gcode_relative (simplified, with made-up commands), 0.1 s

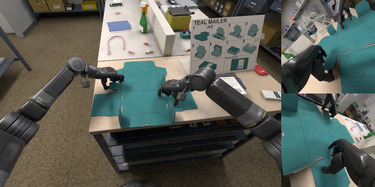R 494 -130 16, 0 0 -100, 67 75 1, 47, tips 12 5 123, 15 90 125, 6 43 74, -10 40 66, -22 39 60. L 589 132 17, 10 -25 -96, -37 89 -27, 29, tips 16 -16 107, 16 -78 107, 6 -44 74, -10 -40 66, -22 -39 60. Base. Head 0 48. Camera 78 0 542, 66 0 -75, 0 -100 0

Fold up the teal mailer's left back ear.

T1 G91 G1 X-0.3 Y0.3 Z0.2 A0.0 B0.0 C0.0 S32.1
T1 M100 (index) -0.6 -1.0 -0.4
T2 G91 G1 X0.3 Y-6.1 Z6.0 A1.4 B0.9 C0.6 S29.3
